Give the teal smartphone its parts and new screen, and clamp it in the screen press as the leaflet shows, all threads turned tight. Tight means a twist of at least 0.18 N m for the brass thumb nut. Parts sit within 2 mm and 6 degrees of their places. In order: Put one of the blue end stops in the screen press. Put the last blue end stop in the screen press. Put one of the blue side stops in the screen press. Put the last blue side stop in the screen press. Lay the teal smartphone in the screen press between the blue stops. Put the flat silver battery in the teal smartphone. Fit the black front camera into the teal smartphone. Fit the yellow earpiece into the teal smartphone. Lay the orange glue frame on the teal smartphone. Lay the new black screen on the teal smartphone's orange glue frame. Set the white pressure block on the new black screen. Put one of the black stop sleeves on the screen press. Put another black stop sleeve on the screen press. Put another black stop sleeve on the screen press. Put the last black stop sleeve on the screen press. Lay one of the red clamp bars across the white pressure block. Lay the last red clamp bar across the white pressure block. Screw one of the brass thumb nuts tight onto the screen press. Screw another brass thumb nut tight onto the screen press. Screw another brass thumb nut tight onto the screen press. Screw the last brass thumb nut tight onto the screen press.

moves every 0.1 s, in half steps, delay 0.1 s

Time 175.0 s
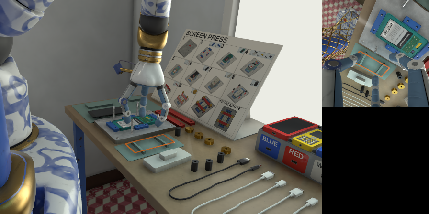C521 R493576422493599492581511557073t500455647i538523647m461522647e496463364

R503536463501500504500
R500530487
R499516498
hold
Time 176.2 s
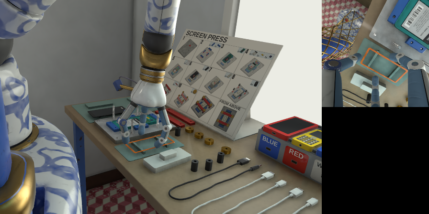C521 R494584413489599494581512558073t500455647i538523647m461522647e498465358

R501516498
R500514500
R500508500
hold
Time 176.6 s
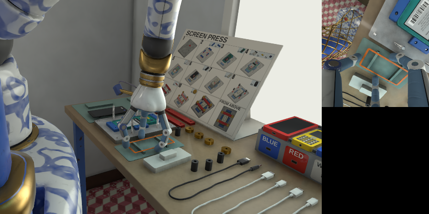C521 R494587413490599494581512558073t500455647i538523647m461522647e499467360

hold
Rt500501500i499499500m501499500
Ri498499500m502499500
hold
Rt500501500
Rt500502500i499499500m501499500
Rm501499500
Ri499499500m502499500
Rt500501500i498499500
Rt500501500m502499500
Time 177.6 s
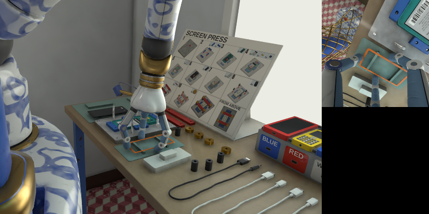C521 R494588413490599494581512558068t500458647i536521647m464521647e499467360

Rt500501500i499500500m501500500
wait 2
R500496500
R500492500
R500486500
R500484500
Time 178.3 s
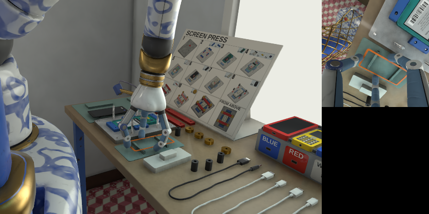C521 R494587413490599494581512558066t500459647i535521647m465521647e499466359

R500490500
hold
hold
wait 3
R498488501
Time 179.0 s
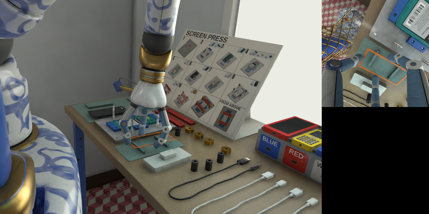C521 R494585413490599494581512558066t500459647i535521647m465521647e498465358

R498474501
R501456502
R500442506
R492438521
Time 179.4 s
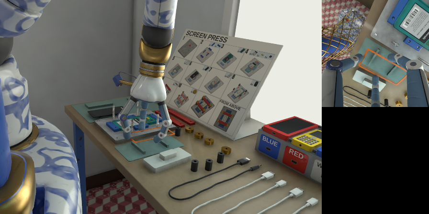C521 R494579413490599494581511558066t500459647i535521647m465521647e496462357

R484446536499500502500
R477468555495500506500
R471490570495500510500
R469504576495502510500
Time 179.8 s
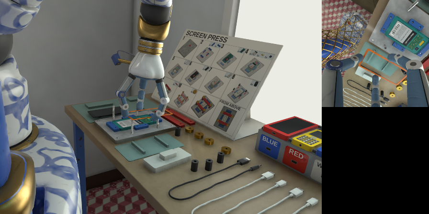C521 R491569421489599493581513558066t500459647i535521647m465521647e493459359

R470510574495502510500
R470520568497502509500
R474530560498500507500
R483538541
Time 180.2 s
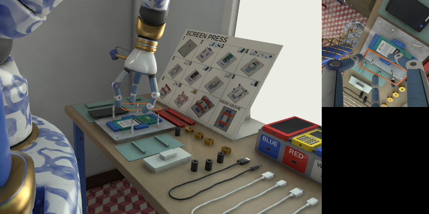C521 R484571436481598489580522556066t500459647i535521647m465521647e498467374

R490542522
R494534508
R499522502
R500510500
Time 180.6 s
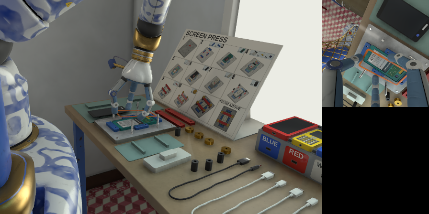C521 R481579442480597488580523556066t500459647i535521647m465521647e500474382

hold
hold
hold
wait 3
R500504500
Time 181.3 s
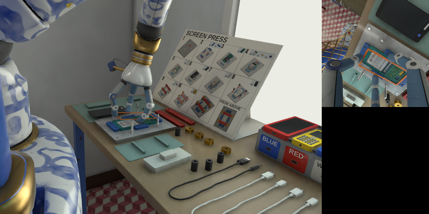C521 R481580442480597488580523556066t500459647i535521647m465521647e500474382

R500508500
R500508500
R500508500
hold
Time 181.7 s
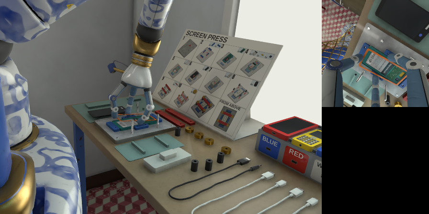C521 R481582442480597488580523556066t500459647i535521647m465521647e500475382

hold
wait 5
R501498498
hold
R500502500
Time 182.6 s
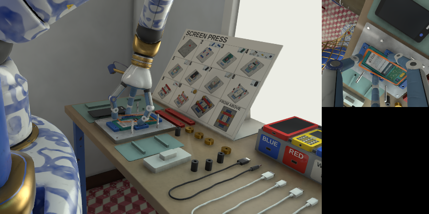C521 R482582442480597488580523556066t500459647i535521647m465521647e500475382

hold
hold
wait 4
Rt500498500i502501500m498501500
hold
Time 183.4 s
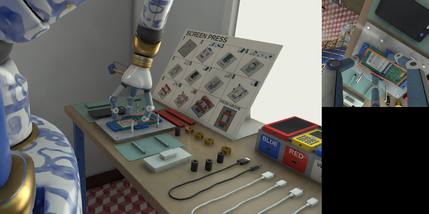C521 R482582442480597488580523556066t500459647i535521647m465520647e500475382

Rm497501500
Rm498502500
Rm498502500
hold
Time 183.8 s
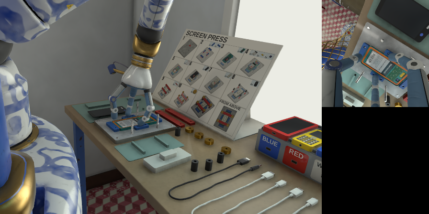C521 R482583442480597488580523556070t500457647i537522647m463521646e500475382

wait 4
R499482502t500499500i501501500m497502501
R492466509
R469462528501500498500t500499500m499500500
R444468549503502495500t500499500i501500500m501499500
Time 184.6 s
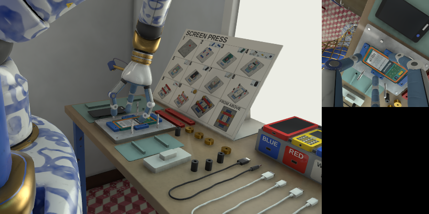C521 R481579443480597488580523556073t500456647i538522647m460523647e499473382

R428474564503502491500
R424480567505504490500
R429496561504504493500
R441516552503502495500
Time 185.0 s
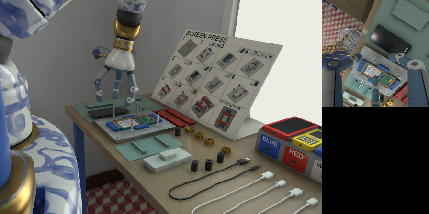C521 R467573456486599491582516555073t500456647i538522647m461522647e492470392

R461536535503500497500
R479548519
R492544507
R496532501
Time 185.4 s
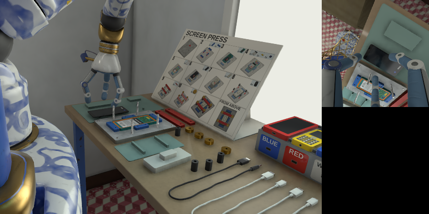C521 R458580464489599492583514555073t500456647i538522647m461522647e488474403

R499518498
hold
hold
hold
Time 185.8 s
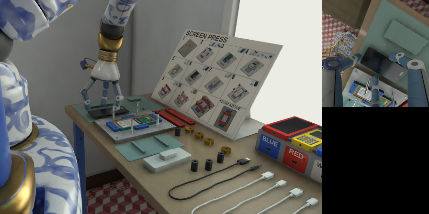C521 R458585464488599493582514555073t500456647i538522647m461522647e488476405

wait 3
R500506500
R500514500
R501516502
R500514500
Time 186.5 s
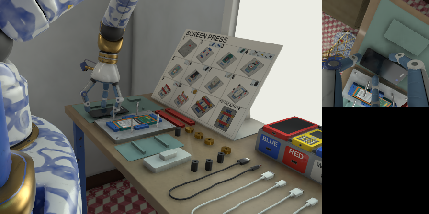C521 R458586464488599493582514555073t500456647i538522647m461522647e488477405

R500508500
hold
hold
Rt500505500i495497500m505498500
hold
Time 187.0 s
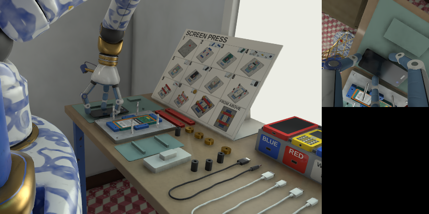C521 R458588464489599493583513555072t500456647i538522647m461522647e488478406

Rt500505500m505498500
Rt500501499m502499499
Rt500500499
Rt500499500
hold
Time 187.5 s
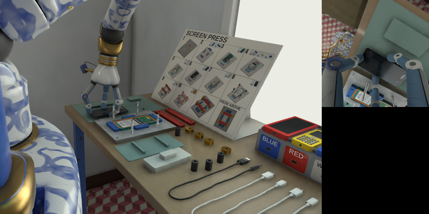C521 R458588464489599493582513555064t500461646i535519647m465520646e488478406

hold
R500496500t500501500
R500492500
R500486500
R500484500
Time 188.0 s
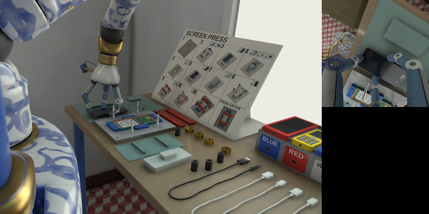C521 R458587464488599493582513555064t500460646i535519647m465520646e488478406

hold
R500496500
hold
hold
hold
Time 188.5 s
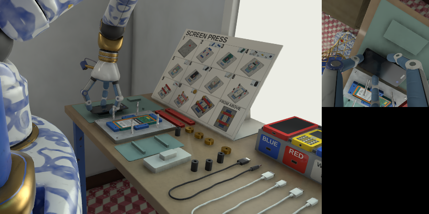C521 R458585464488599493582514555064t500461646i535519647m465520646e488477405

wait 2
R500488500
R500474500
R502454499
R505440496
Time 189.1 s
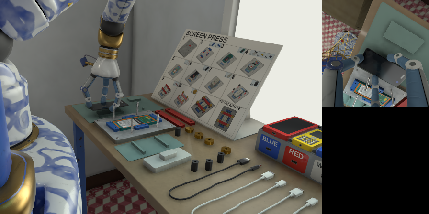C521 R458581464488599493582513555064t500461646i535519647m465520646e488475404

R517438487
R530446474499500502500
R547468461496498507500
R558490451493498512500
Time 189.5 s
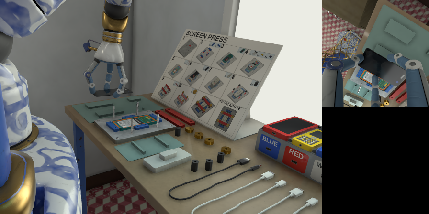C521 R462569460487599493582514555064t500461646i535519647m465520646e488468396

R564504449492498515500
R564508449493498512500
R560518450493498511500
R551528455495498510500
